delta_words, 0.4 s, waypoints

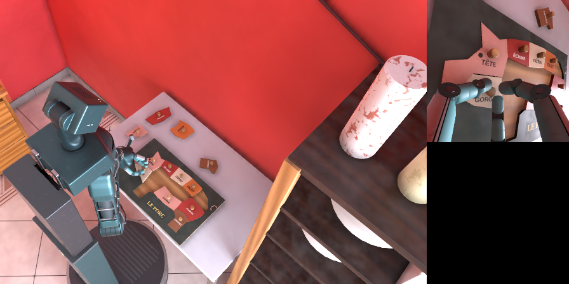R -184 1685 870, 66 75 3, 42 -33 -85, 16, tips 0 -19 152, 9 5 148, -17 10 151. Base. Camera 1736, 7 86 51, 100 -8 0

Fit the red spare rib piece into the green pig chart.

R right 4 up 23 away 54 ccw 7 open 40t500482501i522513504m485509501 B500500500
